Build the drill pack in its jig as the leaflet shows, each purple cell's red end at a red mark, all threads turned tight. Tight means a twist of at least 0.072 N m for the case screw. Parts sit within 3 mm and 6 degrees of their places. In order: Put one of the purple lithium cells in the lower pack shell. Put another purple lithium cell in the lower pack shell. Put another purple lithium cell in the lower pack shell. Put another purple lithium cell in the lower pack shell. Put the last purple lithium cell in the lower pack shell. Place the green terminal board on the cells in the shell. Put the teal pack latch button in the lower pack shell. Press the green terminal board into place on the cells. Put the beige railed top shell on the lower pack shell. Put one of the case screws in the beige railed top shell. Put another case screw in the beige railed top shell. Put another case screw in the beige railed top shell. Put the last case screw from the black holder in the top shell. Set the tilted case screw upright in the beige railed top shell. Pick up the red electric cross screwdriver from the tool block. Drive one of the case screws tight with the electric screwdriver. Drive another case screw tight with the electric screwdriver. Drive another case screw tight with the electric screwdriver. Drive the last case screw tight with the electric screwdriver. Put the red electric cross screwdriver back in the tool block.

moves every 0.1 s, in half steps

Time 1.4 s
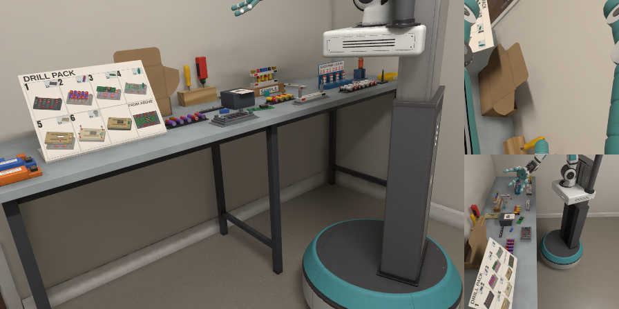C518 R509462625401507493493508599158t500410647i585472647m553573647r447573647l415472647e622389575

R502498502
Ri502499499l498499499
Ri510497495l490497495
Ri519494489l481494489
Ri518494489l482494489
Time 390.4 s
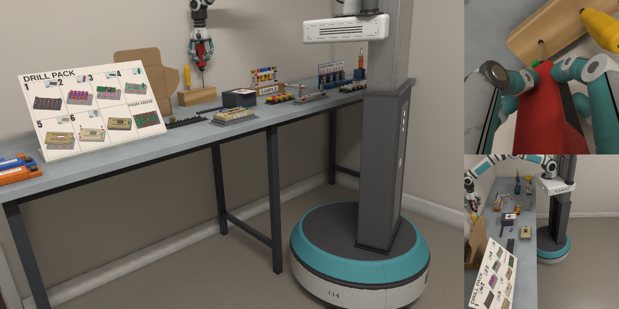C518 R465528713495600507443491582047t500483646i525493645m523531646r477531646l474493645e551428660

R502460502
hold
hold
hold
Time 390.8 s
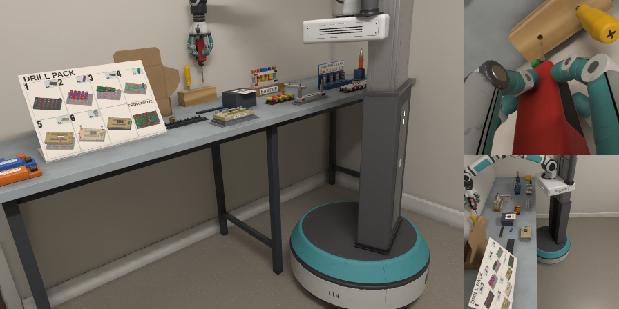C518 R465523713495600507443492582047t500483646i525493645m523531646r477531646l474492645e551427659

hold
Ri463508473r527468477
R504496499
R504498499
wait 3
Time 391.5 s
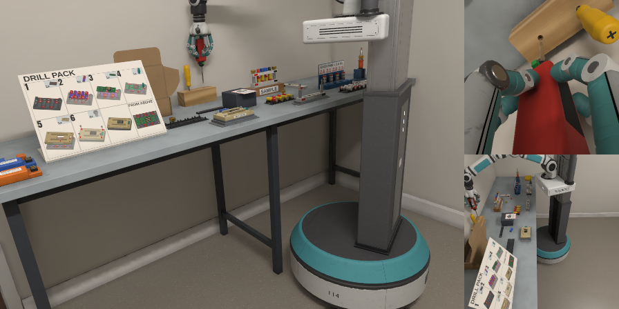C518 R465523713495600507443492582047t500483646i525493645m523531646r477531646l474493645e551427659

R518498471503496506500t500526482m473468477l537508475
R529500443506492511500
R536496431509492519500
R536498433512492524500
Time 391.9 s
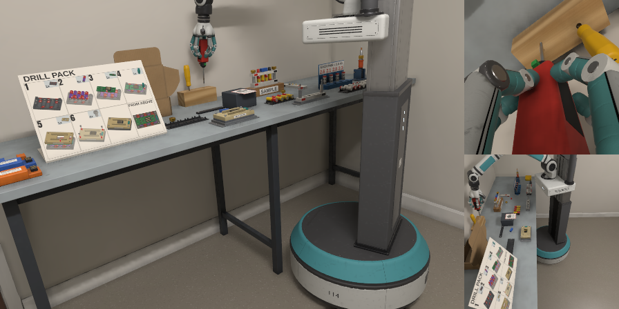C518 R470524703486598511441483579047t500483646i525493645m523531646r477531646l474492645e557414653

R538502431515492528500
R537504429515492532500
R540502423513490530500
R545502416510488525500
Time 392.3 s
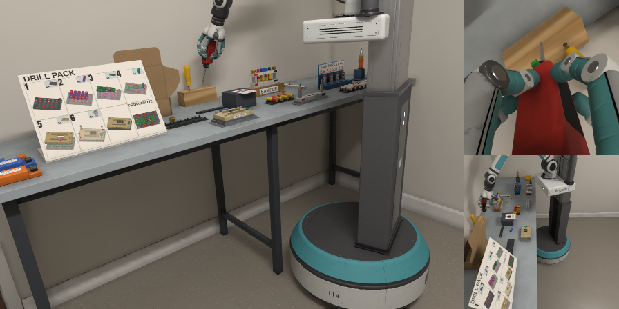C518 R477525687463591519442461572047t500483646i525492645m523531646r477531646l474492645e569399643

R546504411506486513500
R544504408500486500500i462507474
R542502408497486494500
R544502408497486492500
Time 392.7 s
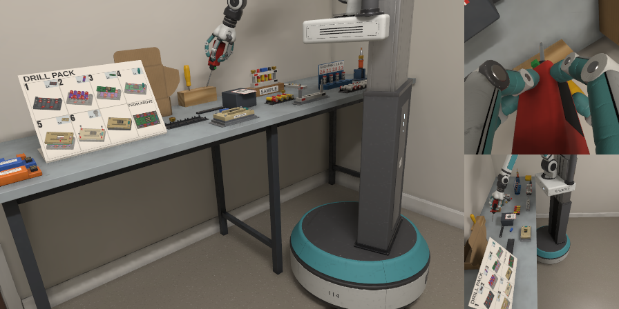C518 R487526667458589517436458564047t500483646i525492645m523531646r477531646l474492645e575392635

R546502406497484492500
R544504406497482492500
R544504408496482488500
R542502410495482483500
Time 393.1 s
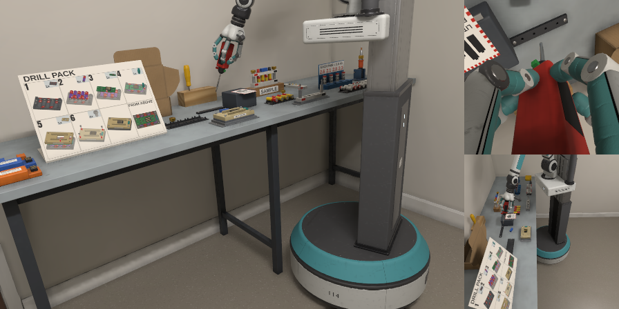C518 R497528647462592510426464556047t500483646i525492645m523531646r477531646l474492645e581389627

R538500411496480474500
R537502413496480462500
R537502413496480462500
R538502411498478472500i462507473m472469477r528469477l537507474
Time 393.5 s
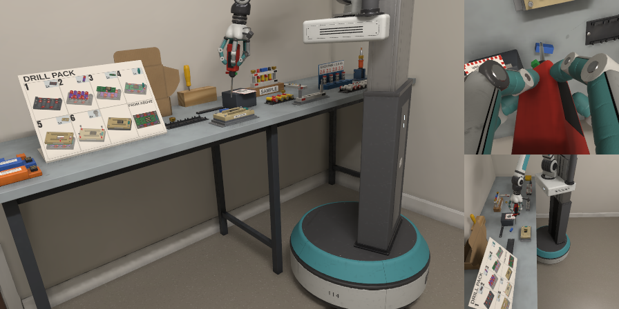C518 R506529627484599504412484545047t500483646i525492645m523531646r477531646l474492645e581388621

R532504432499482482500
R516506471
R504504497
R500500502
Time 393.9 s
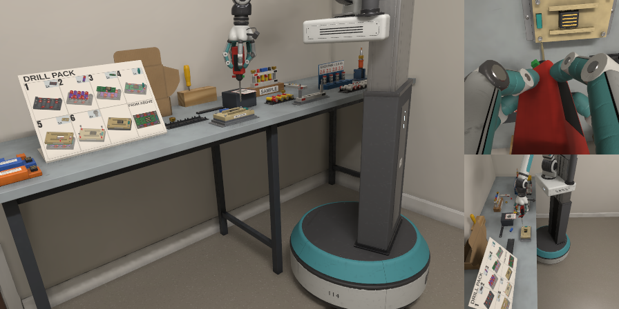C518 R510531618492600503408491538047t500483646i525492645m523531646r477531646l474492645e579389618

hold
hold
R504498499
R503512504
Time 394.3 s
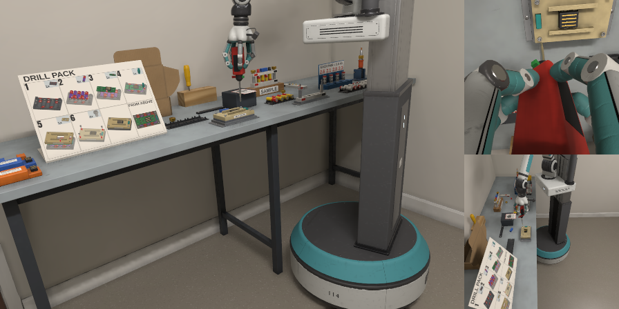C518 R510532618492600503408491538047t500483646i525492645m523531646r477531646l474492645e579389618

R501524504502500498500
R499520504
R500510502
R504504501
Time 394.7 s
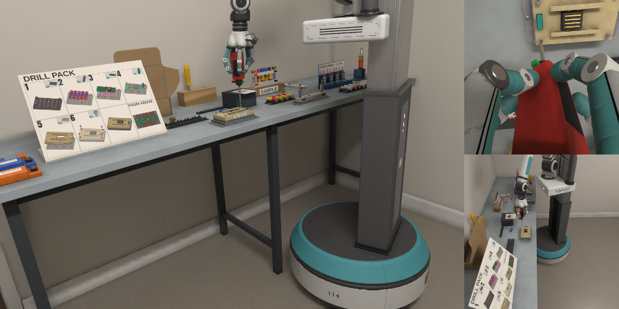C518 R510536619493600503408492538047t500483646i525492645m523531646r477531646l474492645e575391618

R506502501
R504504499
R502504500
hold
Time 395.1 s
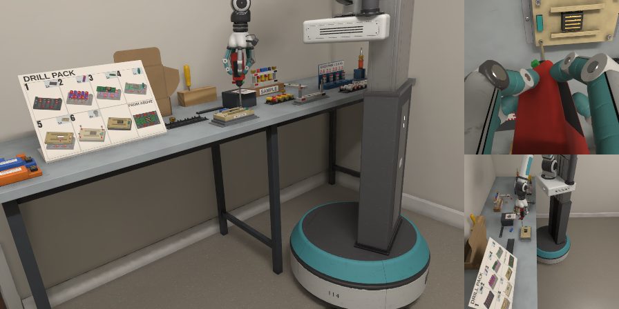C518 R510537619493600503408492538047t500483646i525492645m523531646r477531646l474492645e574392618

hold
hold
R504504501
hold
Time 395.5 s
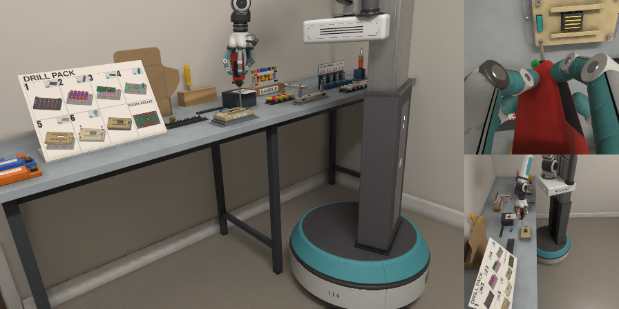C518 R510537619493600503408492538047t500483646i525492645m523531646r477531646l474492645e574392618

hold
hold
hold
R502504502
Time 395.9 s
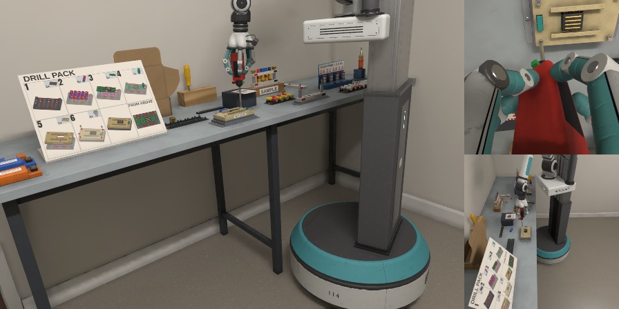C518 R510537619493600503408492538047t500483646i525492645m523531646r477531646l474492645e574392618

hold
hold
R504506501
hold
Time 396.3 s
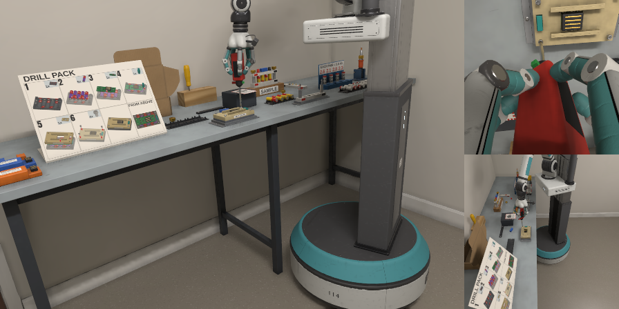C518 R510537619493600503408492538047t500483646i525492645m523531646r477531646l474492645e574392618

Ri462506473m471470477l538506474
hold
hold
hold
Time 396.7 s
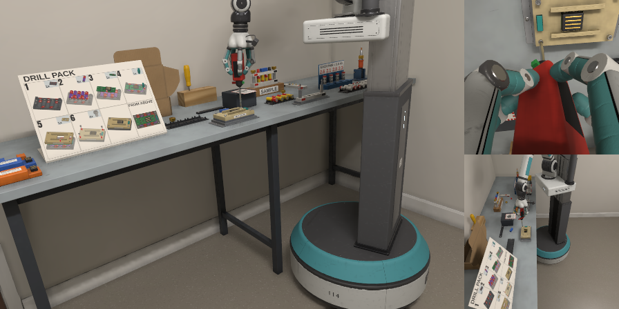C518 R510537619493600503408492538047t500483646i525492645m522531646r477531646l474492645e574392618

R504506501
hold
hold
hold
